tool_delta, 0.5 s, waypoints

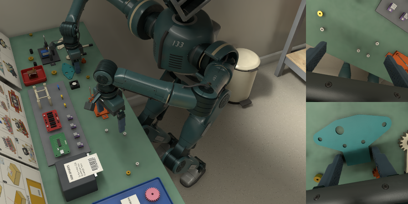R -348 1007 1196, 0 100 0, -42 0 91, 56. L -130 848 737, 0 100 0, -66 0 75, 110. Base. Camera 1839, 1 72 69, 100 -2 0

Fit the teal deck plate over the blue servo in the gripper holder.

R500500500500500501481 L500500501 B500500500
